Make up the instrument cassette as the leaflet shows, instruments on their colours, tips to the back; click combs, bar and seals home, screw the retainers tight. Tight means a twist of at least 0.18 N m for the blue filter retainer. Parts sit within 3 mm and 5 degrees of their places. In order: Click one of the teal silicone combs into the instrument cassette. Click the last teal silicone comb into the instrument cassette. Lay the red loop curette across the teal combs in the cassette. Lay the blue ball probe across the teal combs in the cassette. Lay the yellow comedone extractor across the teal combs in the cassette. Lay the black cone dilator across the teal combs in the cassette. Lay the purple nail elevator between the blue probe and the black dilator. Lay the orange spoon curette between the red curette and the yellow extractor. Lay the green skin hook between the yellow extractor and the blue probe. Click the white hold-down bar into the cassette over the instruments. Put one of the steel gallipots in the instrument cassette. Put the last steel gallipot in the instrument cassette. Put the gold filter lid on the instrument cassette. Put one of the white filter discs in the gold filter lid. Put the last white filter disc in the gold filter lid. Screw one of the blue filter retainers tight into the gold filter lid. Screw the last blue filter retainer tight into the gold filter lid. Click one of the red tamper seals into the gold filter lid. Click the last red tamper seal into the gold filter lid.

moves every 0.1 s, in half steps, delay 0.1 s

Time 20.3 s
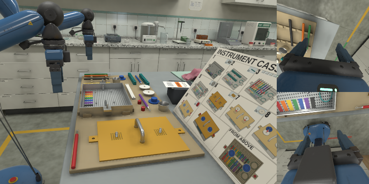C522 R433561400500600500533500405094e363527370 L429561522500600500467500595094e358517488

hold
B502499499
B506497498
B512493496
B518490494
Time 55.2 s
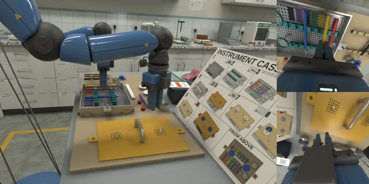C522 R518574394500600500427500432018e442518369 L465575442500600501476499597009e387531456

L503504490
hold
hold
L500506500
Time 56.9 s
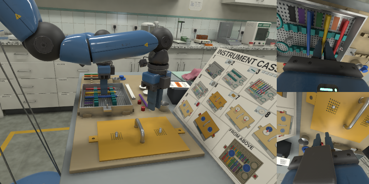C522 R518574394500600500427500432018e442518369 L465581439500600500476500597014e388531455

L487470521
L473470540
L460468558
L452466569
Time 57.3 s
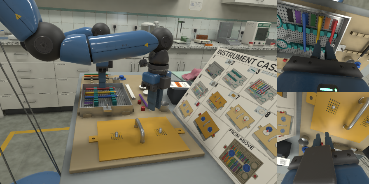C522 R518574394500600500427500432018e442518369 L462575445500600500476500597018e385532456

L447480579
L447500583
L445514583
L445518583
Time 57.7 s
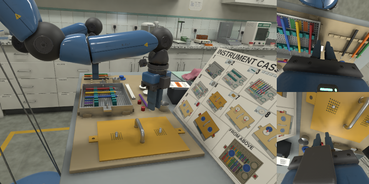C522 R518574394500600500427500432018e442518369 L450572463500600500476501597018e374533459

L447518581
L451516575
L458514563
L467512550
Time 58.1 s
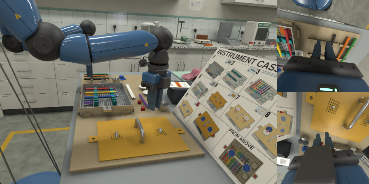C522 R518574394500600500427500432018e442518369 L439575479500600499476501597018e365533458

L478508535
L487506521
hold
L498500502
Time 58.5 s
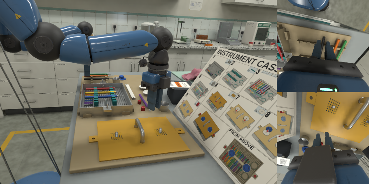C522 R518574394500600500427500432018e442518369 L435577486500600500476500597018e362533456

hold
hold
L500510500
L500522500
L498526500
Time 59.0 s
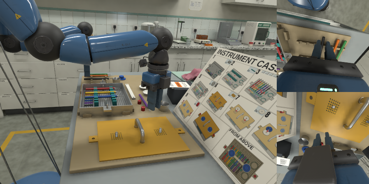C522 R518574394500600500427500432018e442518369 L435578486500600500476500597018e362533456

L498524500
L500516500
hold
hold
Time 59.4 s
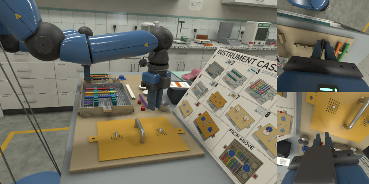C522 R518574394500600500427500432018e442518369 L435583486500600500476500597018e361533456

L500498500500500500482
hold
hold
hold
hold
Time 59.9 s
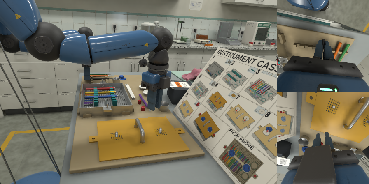C522 R518574394500600500427500432018e442518369 L435583486500600500476500597009e361533456

hold
L500498500
L500490500
L500482498
L503472484
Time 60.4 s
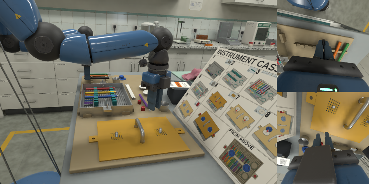C522 R518574394500600500427500432018e442518369 L435581486500600500476500597009e361533456

L508464466
L516464443
L523470421
L528474410
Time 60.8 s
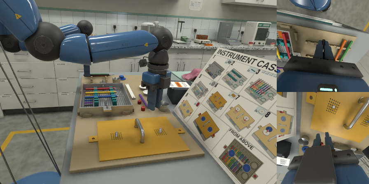C522 R518574394500600500427500432018e442518369 L437574477500600501476499597009e362533457

L528476406
L528484406
L528494404
L528504404
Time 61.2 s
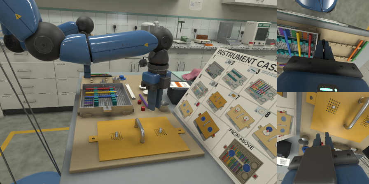C522 R518574394500600500427500432018e442518369 L444570456500600501476499597009e366533459

L528512404
L528514404
L528514404
L528514408
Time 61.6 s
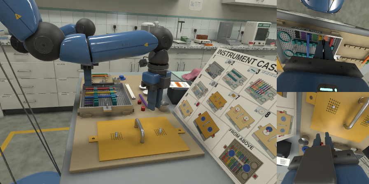C522 R518574394500600500427500432018e442518369 L450573435500600501476499597009e374533457

L525512413
L523510425
L518508441
L510506461
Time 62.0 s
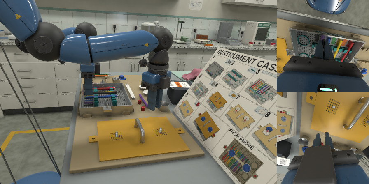C522 R518574394500600500427500432018e442518369 L455575417500600501476499597009e383532452

L505504478
L503502490
hold
hold
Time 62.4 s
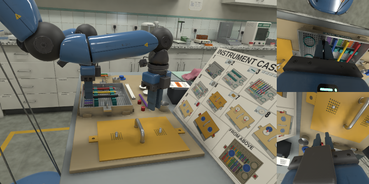C522 R518574394500600500427500432018e442518369 L456576413500600500476500597009e386531450

hold
L500510500
L502520502
L500520502
L500516500
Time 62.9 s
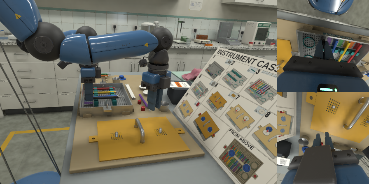C522 R518574394500600500427500432018e442518369 L456578413500600500476500597009e386531450

L500512500
L500510500500500500510
L500506500500500500505
hold
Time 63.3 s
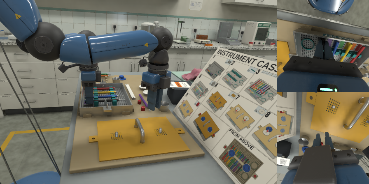C522 R518574394500600500427500432018e442518369 L456581413500600500476500597009e386531450

hold
hold
hold
R498498502 L498498500
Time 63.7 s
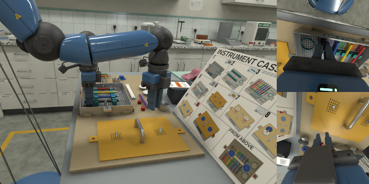C522 R518574394500600500427500432018e442518369 L456582413500600500476500597014e386531450

R495498512500504500500 L498486500
R492498528500510500500 L500474504500500500503
R489496553500516500500 L498474526
R485498575500520500500 L495482552
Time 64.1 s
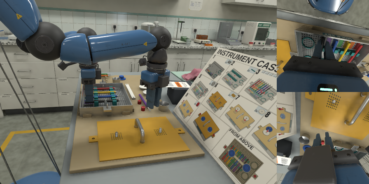C522 R516574398500600500424500436018e441518371 L456578414500600500476500597014e386531450

R481500587500524500500 L489488575
R478504591500526500500 L488490589
R480506591500526498500 L490490598
R480508589500526500500 L490492598
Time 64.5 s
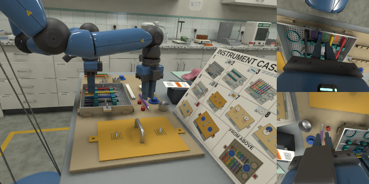C522 R513575418500600500413500451018e442516379 L454575431500600500476500597017e380532455

R481508585500526500500 L490494598
R481506579500524500500 L490494600
R484510565502520500500 L490494600
R489516549502514500500 L488496599
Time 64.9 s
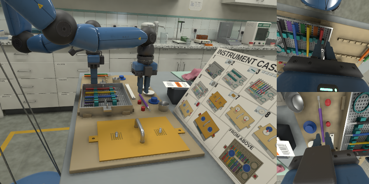C522 R508577436500600499405500468018e444510389 L452574453500600499476501597017e375533458

R492514532500510500500 L490500600
R495508520 L490504598
R499504508502502498500 L490508598
L492510598
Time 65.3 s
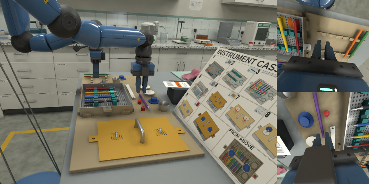C522 R507579442500600499403500474018e445506394 L449574475500600499476501597017e373533460

L492508596
L490508590
L491508576
L494506560
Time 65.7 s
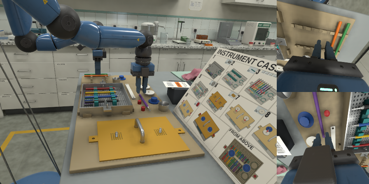C522 R507579442500600500403500474018e445507394 L447576495500600499476501597017e376533462

L497504542
L498502524
L499500510
hold
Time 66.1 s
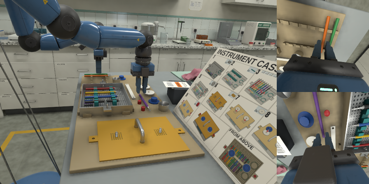C522 R507579442500600500403500474018e445507394 L447577503500600500476500597017e378532464

hold
R498510500 L500500500
R498520500
R500526500
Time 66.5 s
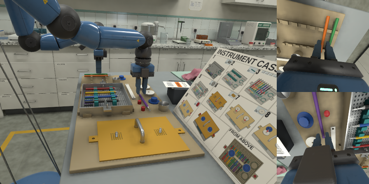C522 R507581442500600500403500474018e445507394 L447577503500600500476500597017e378532464

R500524500
R500514498
R500504500
hold
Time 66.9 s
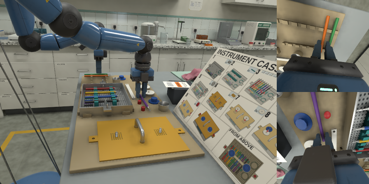C522 R507585442500600500403500474018e446505394 L447577503500600500476500597017e378532464

R500498500500500500482
hold
R500500500
hold
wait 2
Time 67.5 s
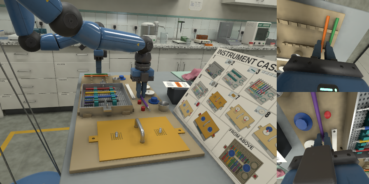C522 R507585442500600500403500474009e446505395 L447577503500600500476500597017e378532464

R498496500
R498484500
R498470498
R488466493500490500500
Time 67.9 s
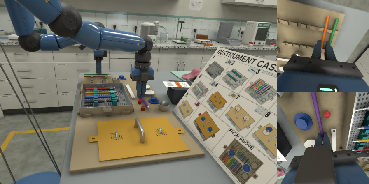C522 R507584442500600500403500474009e445506394 L447577503500600500476500597017e378532464

R477470489500480502500
R467472486498472502500
R461474484498468500500
R457480481500466500500
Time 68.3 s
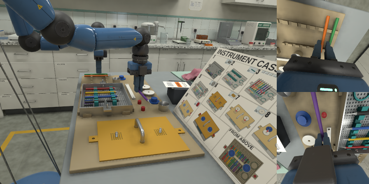C522 R503577440500600500408500462009e440512390 L447577503500600500476500597017e378532464

R457488481500464500500
R457494481500464502500
R457498479500464502500
R457500479500464500500
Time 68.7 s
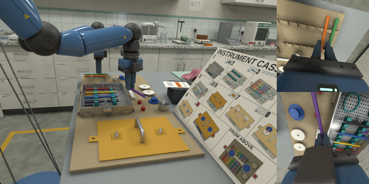C522 R493574436500600500421500439009e431519385 L447577503500600500476500597017e378532464

R457502481498464500500
R457500481498464500500
R457500481500464500500
R459500481500464500500
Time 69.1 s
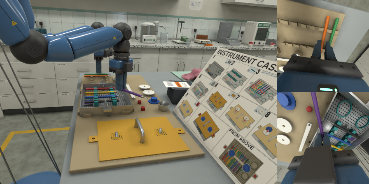C522 R484574432500600500441500419009e424524380 L447577503500600500476500597017e378532464

R459500481500466502500
R459500481500466502500
R457500481500464500500
R457500481498464500500
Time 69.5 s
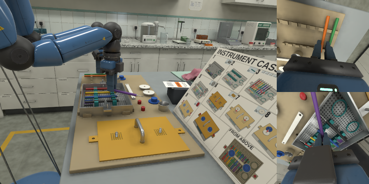C522 R475574428500600500465500406009e416528374 L447577503500600500476500597017e378532464

R457498481498464500500
R457498481500464500500
R457500481500466500500
R461502482500466500500
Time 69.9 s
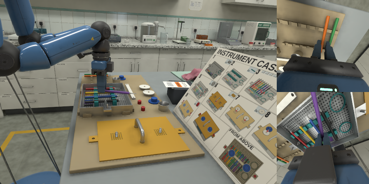C522 R465573424500600500492500400009e409531369 L447577503500600500476500597017e378532464

R463504482500468502500
R467508486500474502500
R475510488500478500500
R484510493500486500500
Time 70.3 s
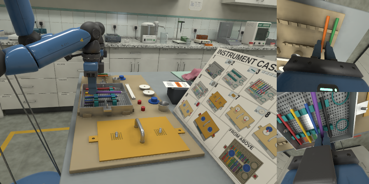C522 R457575420500600500516500401009e403532363 L447577503500600500476500597017e378532464

R490512495500492500500
hold
hold
R500500500
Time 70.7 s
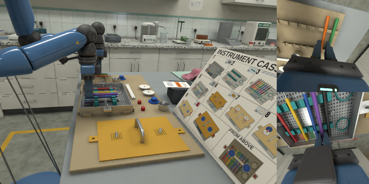C522 R454577419500600500524500403009e401533361 L447577503500600500476500597017e378532464

hold
L500502500
R500506500 L498510500
R500514498 L498520500
R500518498 L500526500
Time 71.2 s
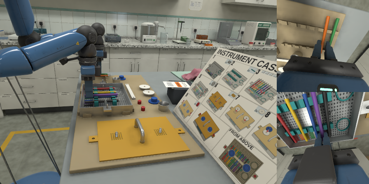C522 R454578419500600500523500403009e401533361 L447579503500600500476500597017e378532464

R500516500 L500524500
R498514500 L500514500
R500510500
R500506500
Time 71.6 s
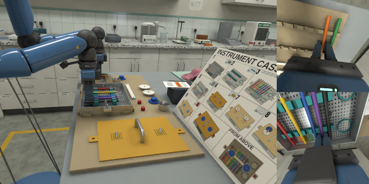C522 R454581419500600500523500403009e400533361 L447583503500600500476500597017e378533464

hold
hold
R500500500500500500510 L498500500500500500483
R500500500500500500505
L500500500
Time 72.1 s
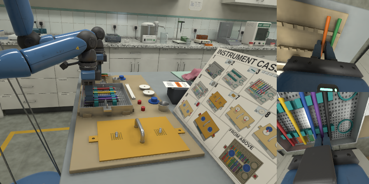C522 R455582419500600500523500403009e400533361 L446583503500600500476500597017e377533464

hold
hold
hold
R500496500 L500498500
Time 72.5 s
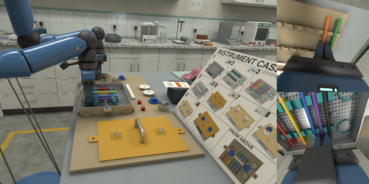C522 R455582419500600500523500403014e400533361 L447583503500600500476500597009e377533464

R500484500 L500488500
R504472500500498500540 L500478496
R526470498500492500500 L508472474
R554474495500484500500 L515468449
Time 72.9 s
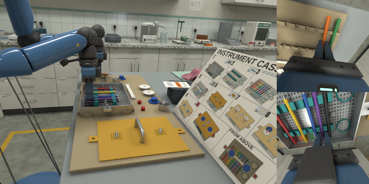C522 R456578419500600500525500403014e401533361 L447580502500600500476500597009e378533464

R580482495500476500500 L523470425
R599488494500470500500 L528474408
R607494493500468500500 L532478398
R609496493498468500500 L533480396
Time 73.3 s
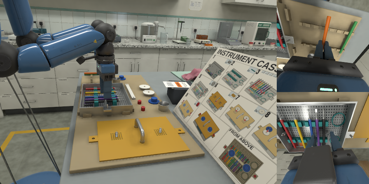C522 R474574417500600501543501410054e411531368 L452573484500600501476499597009e377533462

R609498493498466498500 L531482396
R611496493500466498500 L531486396
R609496493500468498500 L530498400
R609496493500468498500 L530512408
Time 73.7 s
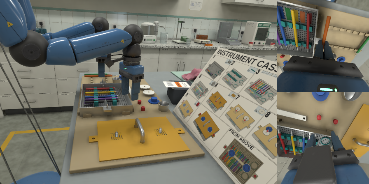C522 R498574416499600500564500423054e428524375 L459570462500600501476499597009e381532460

R607500495500468498500 L525524423
R599500494500470498500 L518528443
R582500495500474498500 L512522463
R564502498500480498500 L507514478
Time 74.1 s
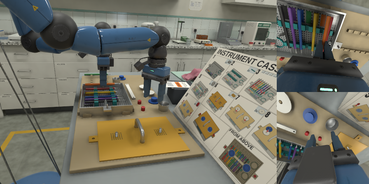C522 R521574414499600500580500440054e447512380 L464575446499600501476499597009e386532457

R542502501500488498500 L501506490
R524502500500492498500
R512500501
hold
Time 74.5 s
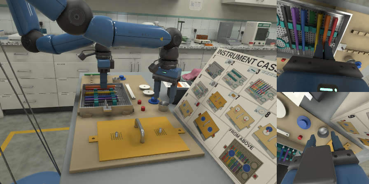C522 R529575413500600500586500448054e457502382 L464577445500600500476500597009e386531456

L500500500
R498500500
hold
L500500500
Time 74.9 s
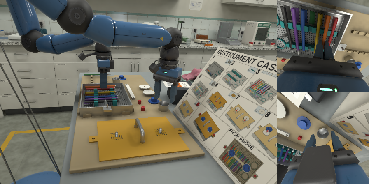C522 R529575414500600500585500448054e457501382 L464577445500600500476500597009e386531456

L500506500
L500514500
L500518502
R500500500 L500516502
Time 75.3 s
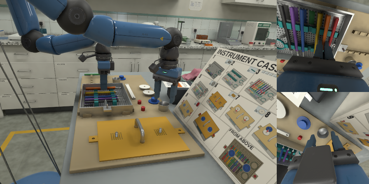C522 R529575414500600500585500448054e457502382 L464579445500600500476500597009e386531456

L500512500
L500510500500500498510
L498506500500500498505
hold
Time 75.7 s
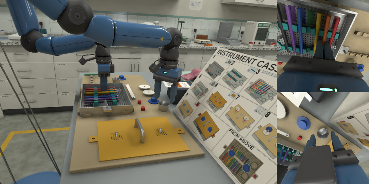C522 R529575414500600500585500448054e457501382 L464582445500600500476500597009e386531456

hold
L500498500
L500486500
L500474502500500500504
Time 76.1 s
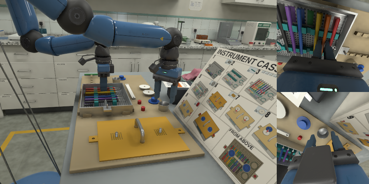C522 R529575414500600500585500448054e457501382 L464581445500600500476500597014e385532456

L495464518
L490458537
L482460559
L475468579
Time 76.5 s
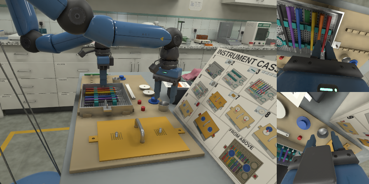C522 R529575414500600500585500448054e457501382 L463573450501600500476500597018e385532457

L470484592
L470500596
L472512598
L472516598
